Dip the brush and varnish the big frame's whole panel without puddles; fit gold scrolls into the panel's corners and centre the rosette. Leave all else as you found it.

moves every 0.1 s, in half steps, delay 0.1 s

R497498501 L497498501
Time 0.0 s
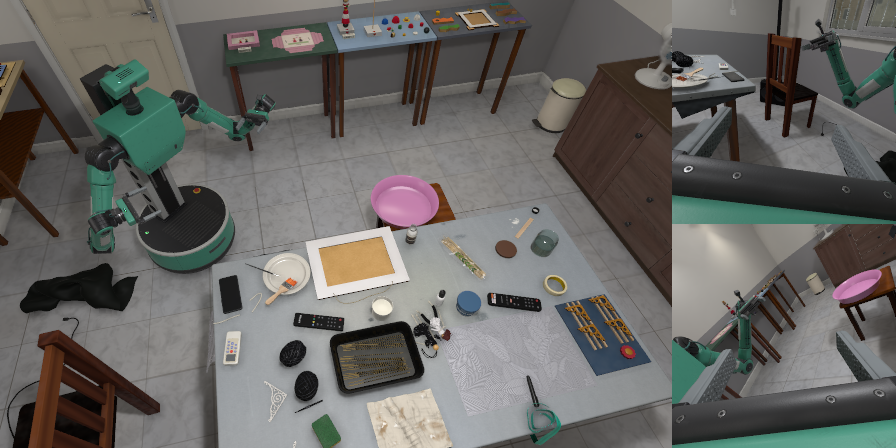C553 R303826530577507564556543429110e217899525 L384838653464507407407509536110e346903730

R497496501 L497496501
R497492501e500492500 L499490502e500492500
R499484502e502484501 L499484502e501484498
R499476502e502476501 L497476501e501476498
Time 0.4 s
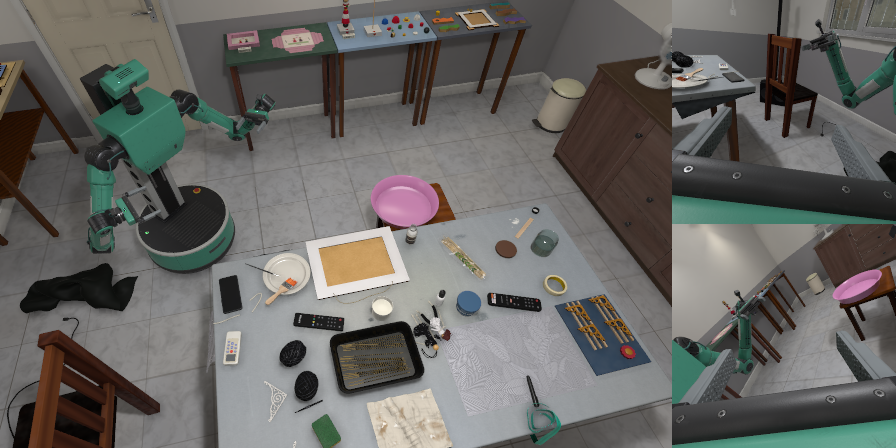C553 R303825530577507564556543429110e217897525 L384836653464507407407509536110e346901730

R497468501e500470500 L498470499e500470500
R498460499e500462500 L498460499e500462500
R498454499e501456498 L499454502e503456499
R497448501e502452494 L499448502e506454500
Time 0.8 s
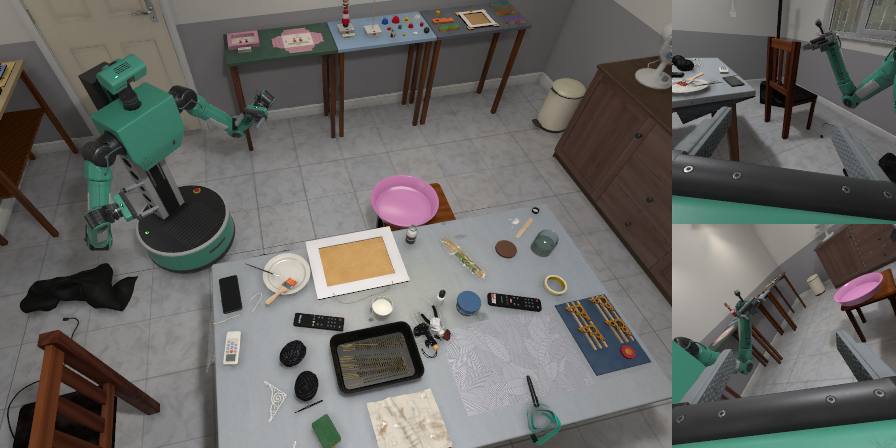C553 R303817530577507564556543429110e217890525 L384828653464507407407509536110e347894730

R497448501e502452494 L497448501e506454500
R499450502e503454497 L497450501e504454499
R499452502e503456499 L497452501e503454499
R497454501e502456501 L499454502e502456501
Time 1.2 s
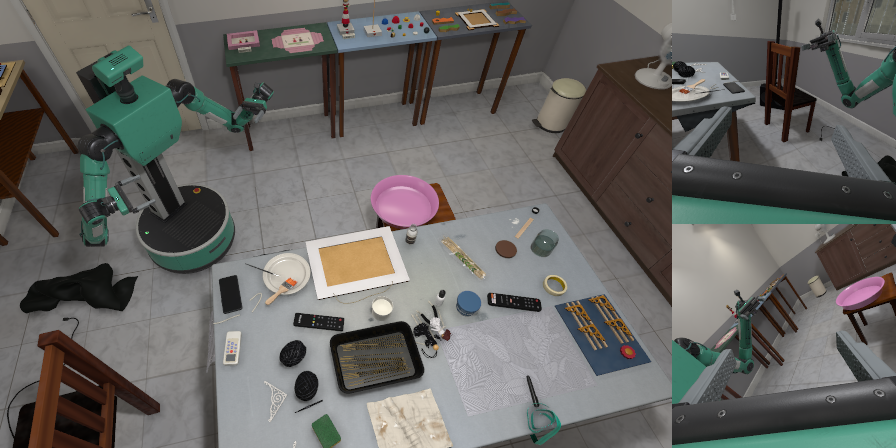C553 R303806530577507564556543429110e217880524 L384818653464507407407509536110e348884730

R497456501e500456500 L497456501e500456500
R497456501e500456500 L498456499e500456500
R497458501e499458502 L498456499e501458498
R497456501e502458501 L499456502e501458498
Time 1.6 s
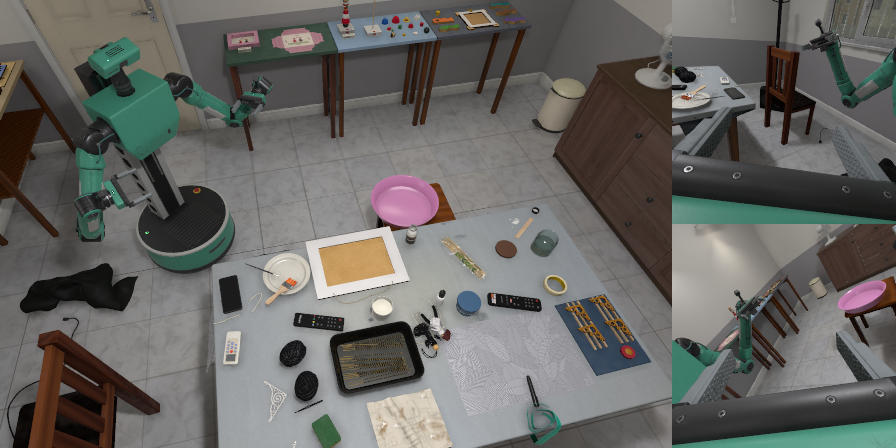C553 R303797530577507564556543429110e217871524 L384809652464507407407509536110e348875730

R500456500e502458501 L499458502e501458498
R499454502e503456499 L497454501e502456501
R497456501e500456500 L497456501e500456500
R497456501e499458502 L497456501e500458500
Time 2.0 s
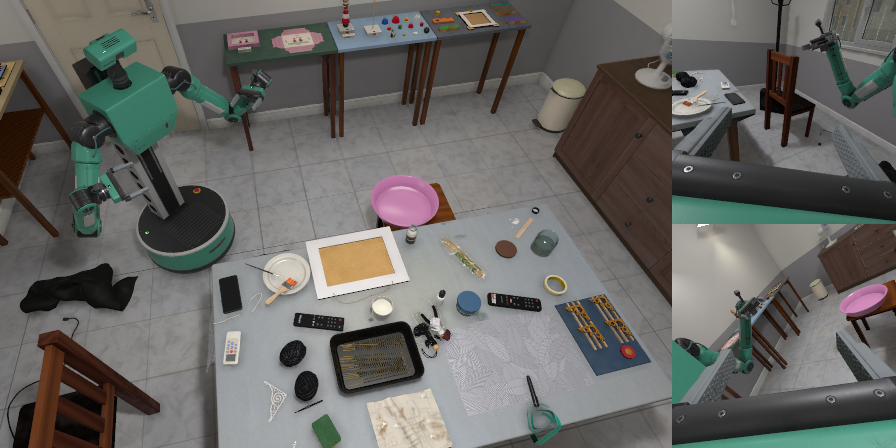C553 R303788530577507564556543429110e217862524 L384800653464507407407509536110e348866730

R497454501e501456498 L497454501e501456498
R497456501e502456501 L497454501e501456498
R497454501e501456498 L497454501e503454499
R497456501e501458498 L497456501e500458500
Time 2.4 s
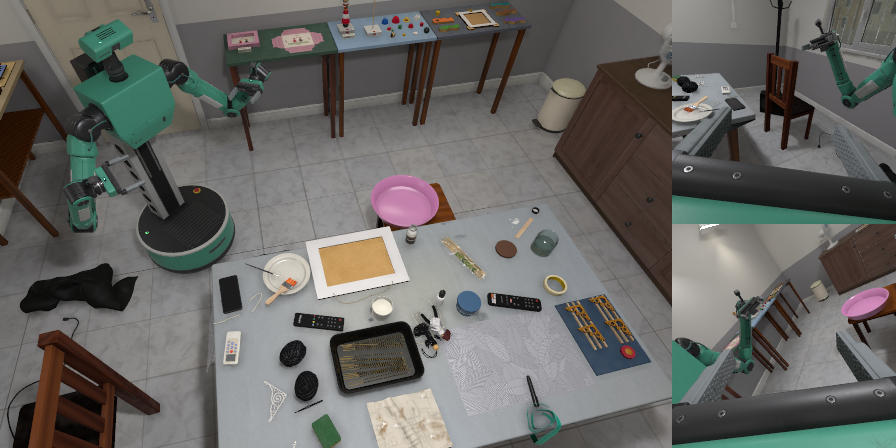C553 R303779530577507564556543429110e217853524 L384791653464507407407509536110e348857730

R497456501e503458499 L497458501e503458499
R497458501e502460501 L499458502e501458498
R499460502e501460503 L499460502e499458497
R499458502e500458500 L497458501e500458500
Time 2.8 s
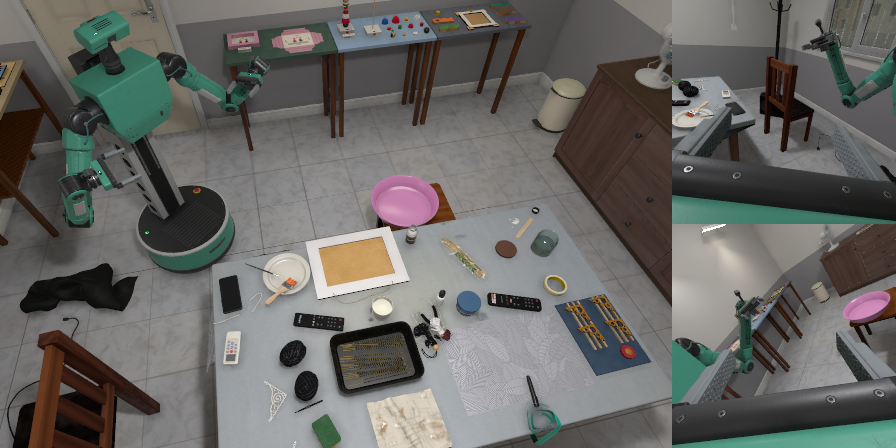C553 R303771530577507564556543429110e217844524 L384782653464507407407509536110e347848730

R497454501e501456498 L497456501e502458501
R497456501e500458500 L497456501e503458499
R498458499e501458503 L497458501e501458498
R497456501e502458501 L497456501e501456498
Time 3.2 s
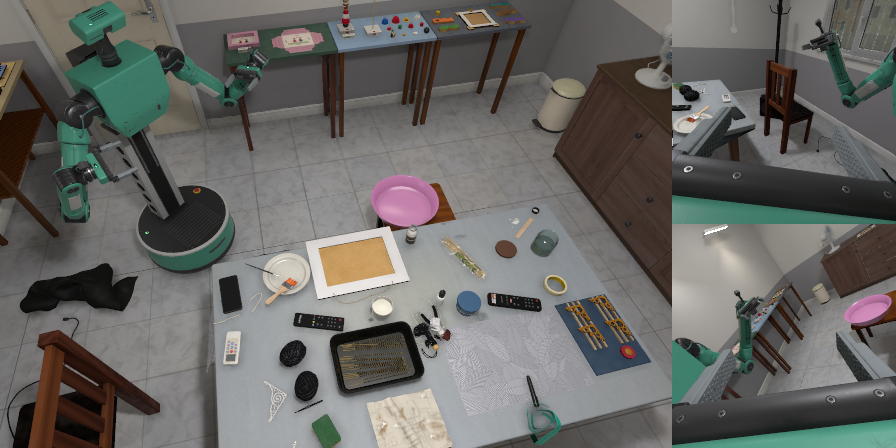C553 R303762530577507564556543429110e217835524 L384773653464507407407509536110e347839730

R497454501e501456498 L497454501e503456499
R497458501e500458500 L497456501e503456499
R497458501e502458501 L499456502e502456501
R497456501e502458501 L499456502e500456500
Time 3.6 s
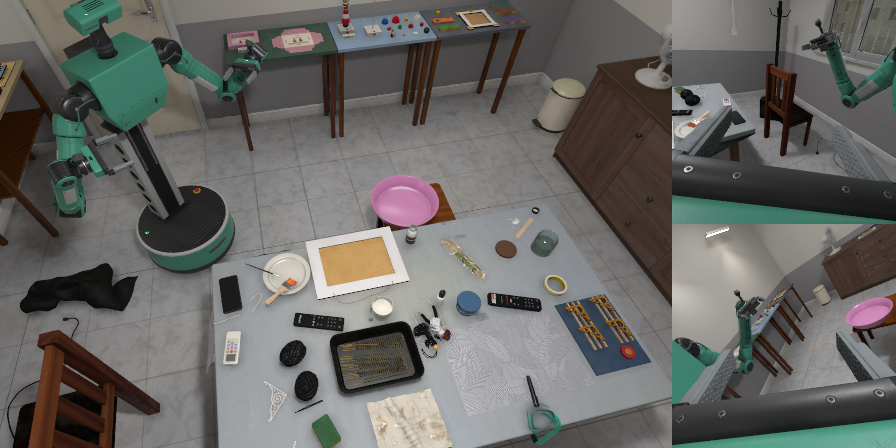C553 R303753530577507564556543429110e217826524 L384764653464507407407509536110e347830730

R497454501e501456498 L497454501e503456499
R497456501e500458500 L497456501e501458498
R497462501e501460504 L497462501e496460499
R497468501e499464510 L497470501e492464497
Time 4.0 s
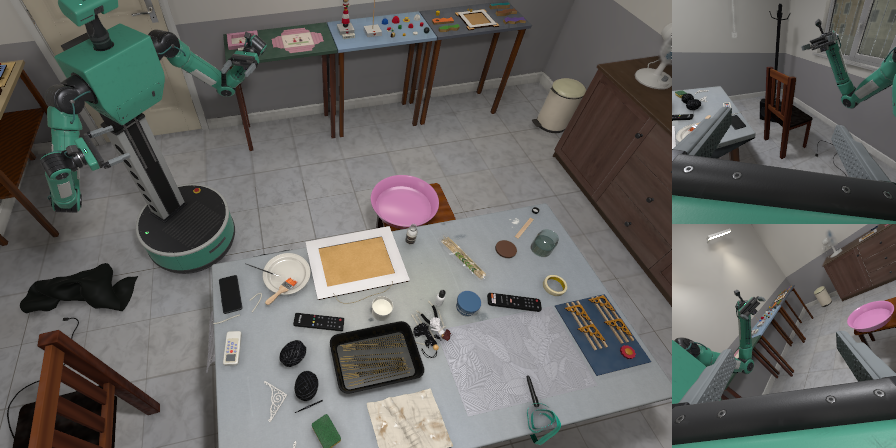C553 R303744530577507564556543429110e217818524 L384756653464507407407509536110e347821730

R497476501e500474506 L497478501e494474498
R497486501e499484502 L497484501e501484498
R499494502 Le504494499
hold
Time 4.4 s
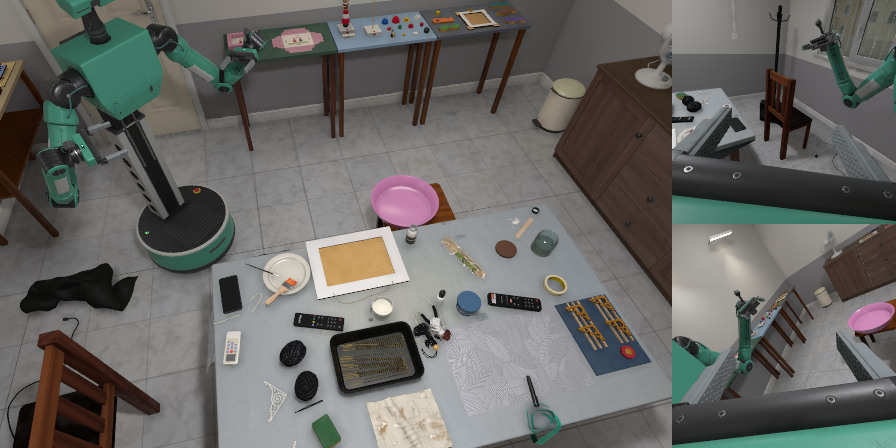C553 R303741530577507564556543429110e217814525 L384753653464507407407509536110e346818730

hold
hold
hold
B503501500
B507503499
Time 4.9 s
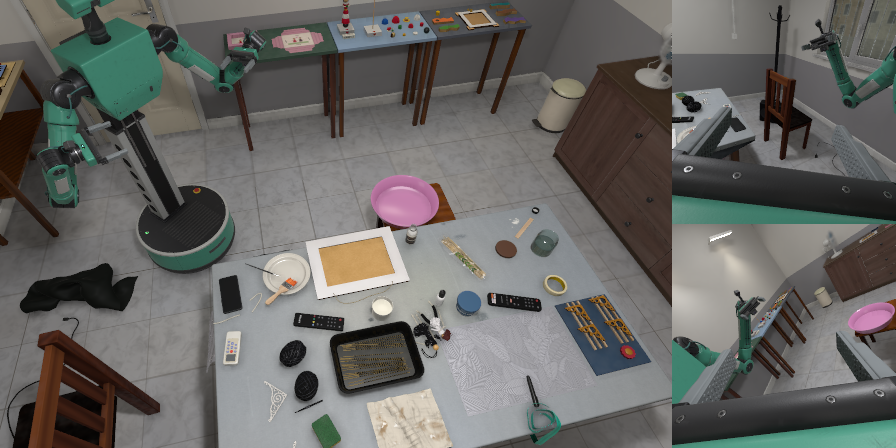C553 R303741530577507564556543429110e217814525 L384753653464507407407509536110e347818730

R500498500 B513505498
B518508497
B524510497
B528512496
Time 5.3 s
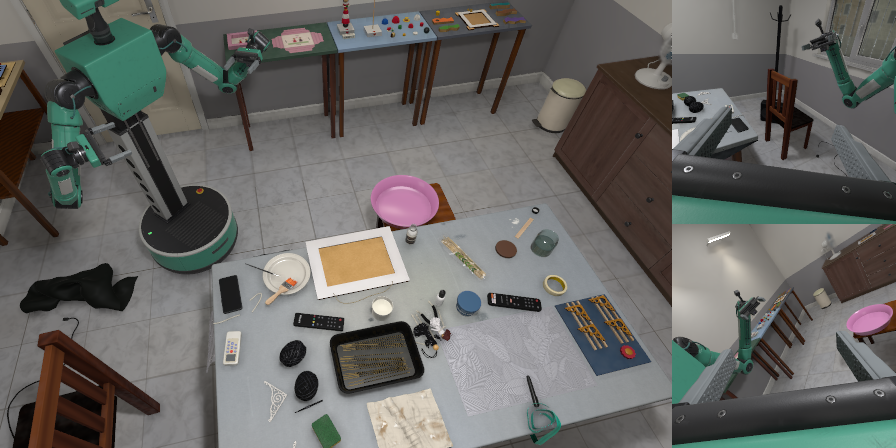C553 R310741527577507563555543428110e224814524 L392753650464507407407509537110e355818727

B533514495
B538516494
L499498502 B543518494
B547519494
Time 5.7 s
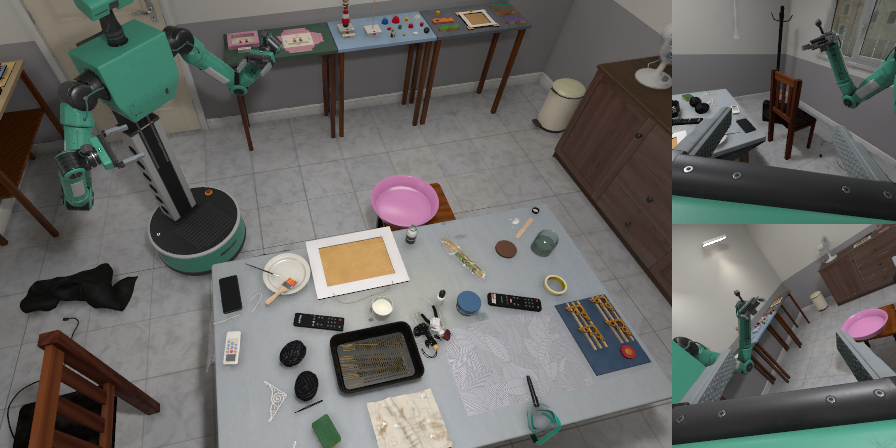C553 R324741523578507562554543427110e238814521 L408752644462507408408509538110e372818722

B551521493
B555522492
B558524491
B561525491
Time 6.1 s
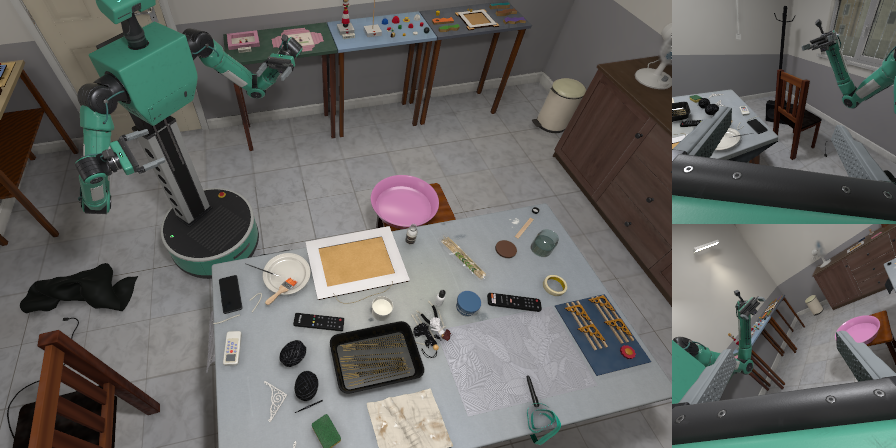C553 R345741516580507560552543426110e259814516 L432753635460507409409509540110e398818714

B563526491
B566527491
B568528490
B569529490
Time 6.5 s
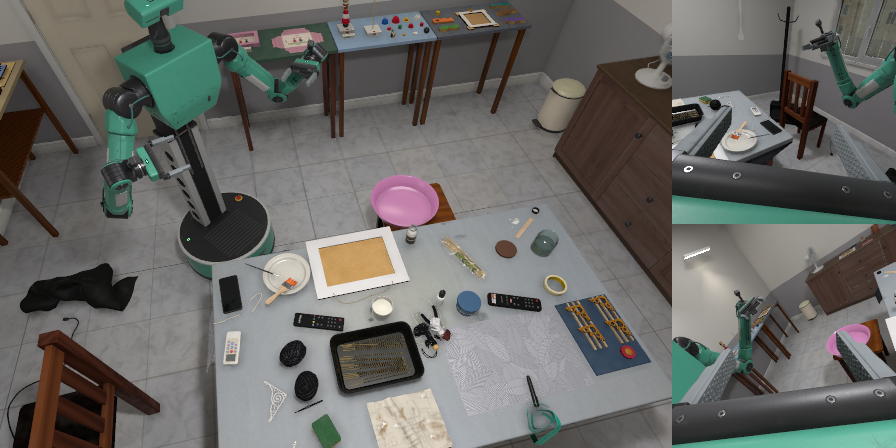C553 R370741508581507558550543425110e284814509 L460752624458507410410509543110e428818704

B570529490
B571529490
B572529490
B571529490
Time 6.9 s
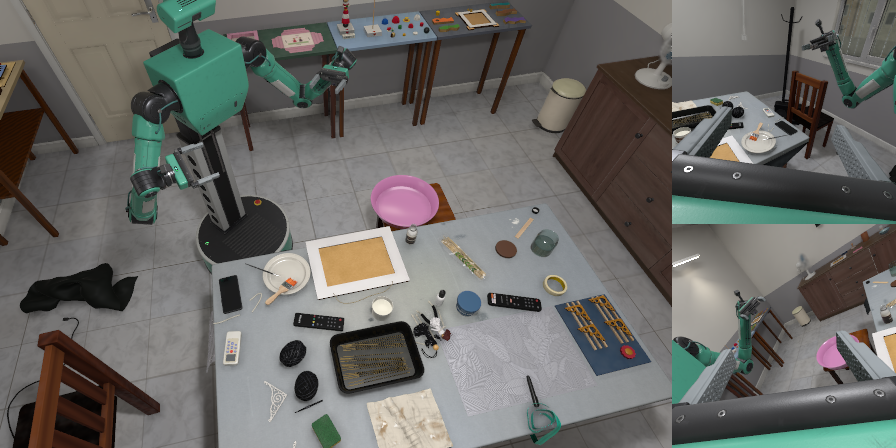C553 R398741497583507556548543423110e311814501 L491753611455507411411509545110e461818692

B570529490
B569529490
B568528490
B566527490
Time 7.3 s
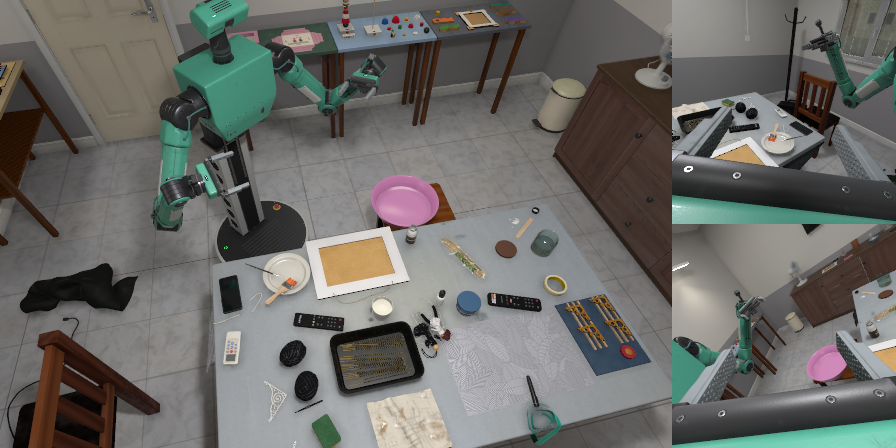C553 R424741487584507553546543422110e338814493 L520753598452507412413509548110e493818679

B564526491
B561525492
B558524492
B555523492
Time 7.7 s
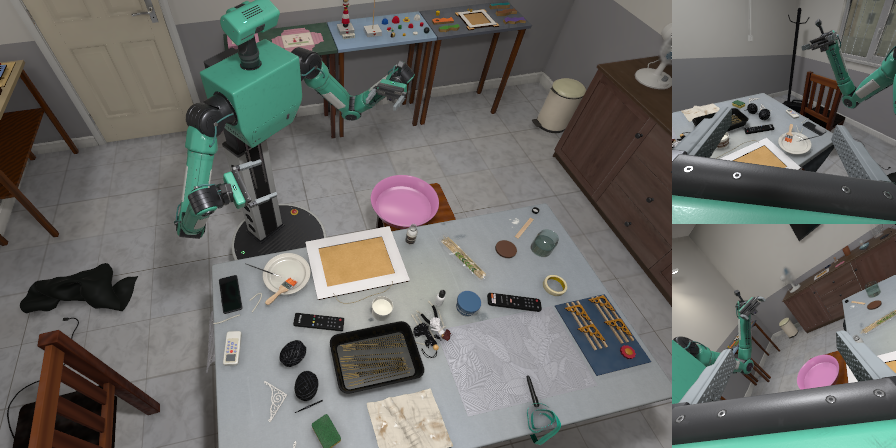C553 R447741476586507551544543421110e361814485 L546753585450507414414509550110e521818667

B552521492
B547519493
B543518494
B539516495
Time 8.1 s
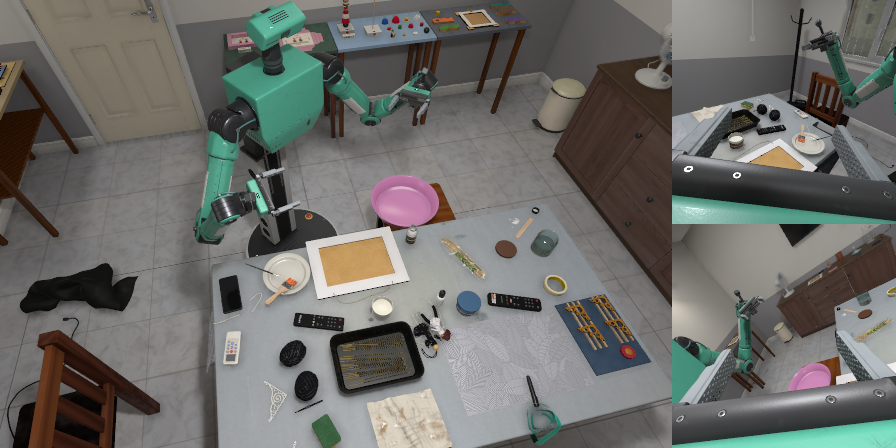C553 R465741467587507549542543420110e379814478 L566753574448507415415509552110e542818657

B534514495
B529512496
B524510496
B519508497
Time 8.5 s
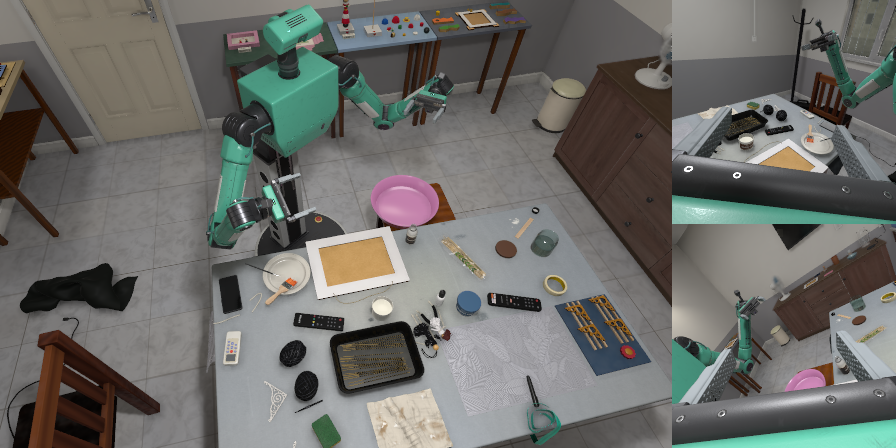C553 R476741462587507548541543419110e390814474 L579753567447507415416509553110e556818650

B513506498
B508503499
hold
hold
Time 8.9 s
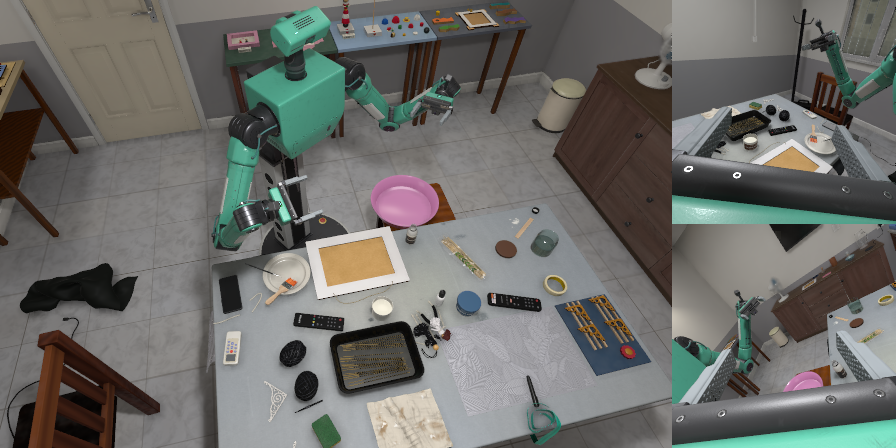C553 R479741460588507548541543419110e393814472 L583753565447507415416509553110e560818648

hold
hold
hold
hold
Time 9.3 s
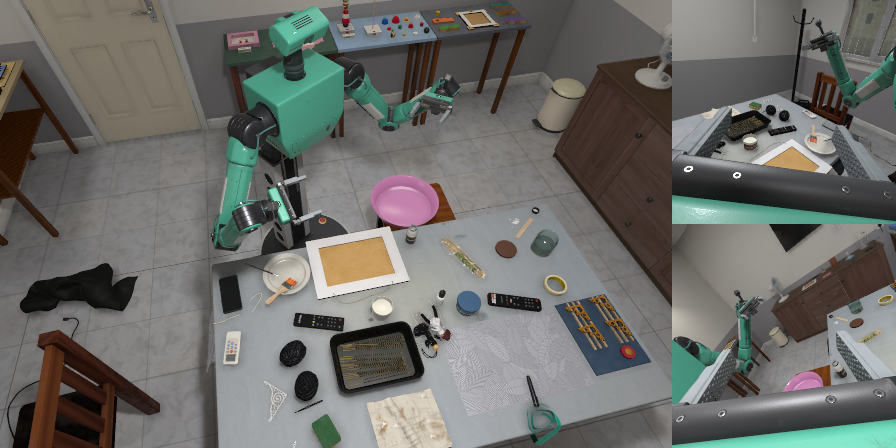C553 R479741460588507548541543419110e393814472 L582753565447507415416509553110e560818648

hold
hold
R488516498502500505460
R477538492507500511460
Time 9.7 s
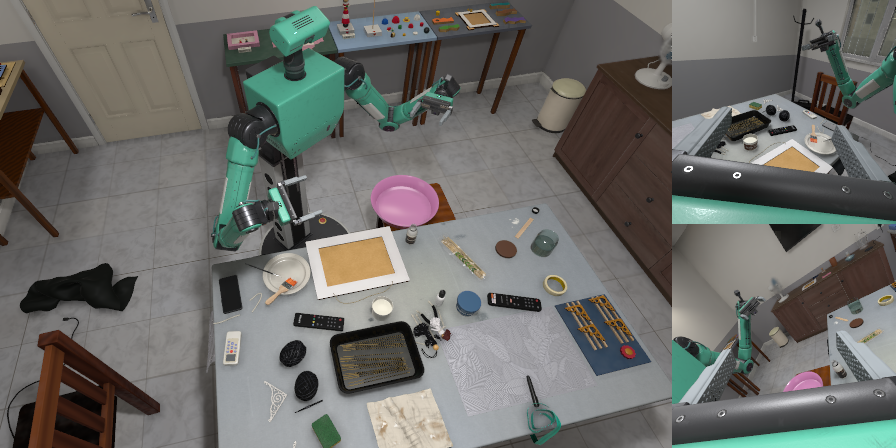C553 R478742460588507548540544419097e392814473 L582753565447507415416509553110e560818648

R463568483511500517460
R453590478513498523467
R445602475516498527500
R443602474516498529500e450504542
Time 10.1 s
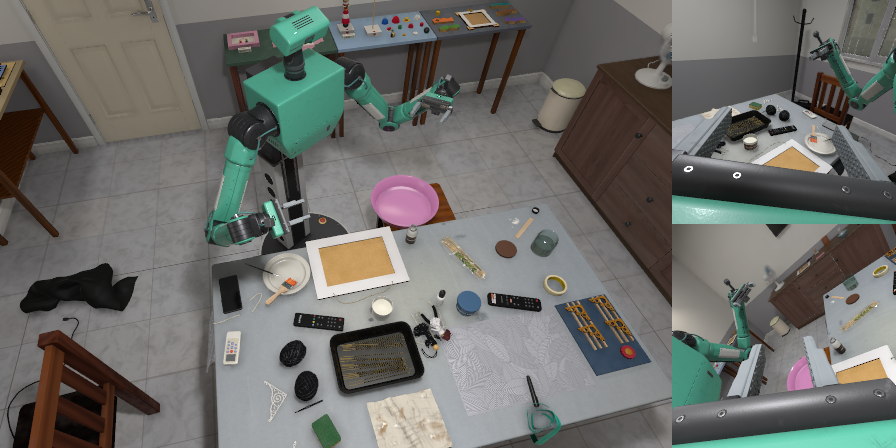C553 R470760455585516549533557425043e382816481 L582752565447507415416509553110e560818648

R443604474516498529500
R445604475516498529500
R445604475516500529500
R445602475516500529500e431466517
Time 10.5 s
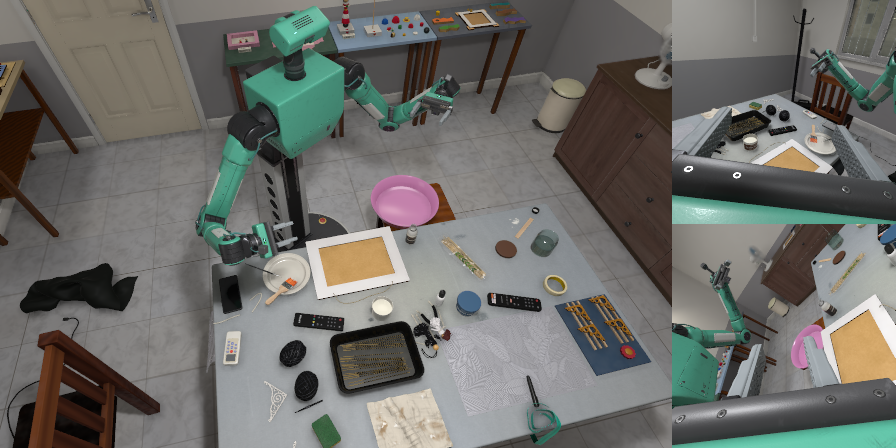C553 R458782449581526553521571433043e372815489 L582753565447507415416509553110e560818648

R443602474516498529500e428454507
R443604476517498529500e427444496
R443604474517500529500e445452494
R445604475516500529500e455450484
